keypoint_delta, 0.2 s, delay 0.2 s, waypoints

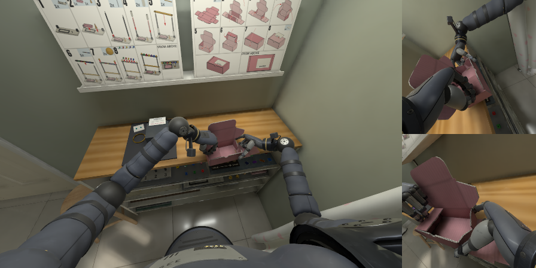R 177 574 405, -81 53 -26, -30 0 95, 96, tips 16 -13 123, 23 98 127, 6 106 125, -10 41 61, -22 40 55. L 39 530 352, 7 100 3, -96 7 -27, 0, tips 16 -34 123, 22 -46 122, 6 -50 123, -10 -41 63, -21 -39 57. Base. Head -9 49. Camera 1421, 0 75 66, 100 0 0

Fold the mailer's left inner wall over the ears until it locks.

R500502499494499514504498489t498507502i499497500m500500500r500500502l500500503 L499500500499500498499500498t500492498i500499501m500501500r500500500l500500500 B500500500 E501500
